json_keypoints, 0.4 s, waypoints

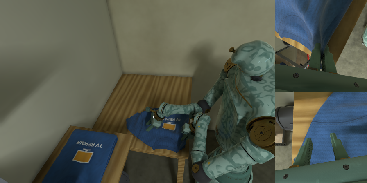R 569 -43 103, 58 4 -81, 8 -100 1, 39. L 334 10 61, 44 5 -90, -90 7 -43, 5. Base. Camera 404 669 1042, 21 -74 -64, -98 -17 -12
{"right": {"points": [499.7, -47.8, 200.7, 566.7, -13.4, 102.7, 571.5, -72.0, 103.1]}, "left": {"points": [281.7, 3.6, 169.3, 322.7, 10.8, 56.1, 345.3, 8.9, 66.9]}, "base": [0.0, 0.0, 0.000]}

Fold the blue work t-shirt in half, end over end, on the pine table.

{"right": {"points": [503.5, -39.2, 197.2, 568.7, -7.7, 97.6, 571.8, -63.5, 97.6]}, "left": {"points": [282.2, 4.0, 169.3, 323.9, 11.2, 56.4, 344.6, 9.7, 66.4]}, "base": [0.2, 0.3, 0.000]}
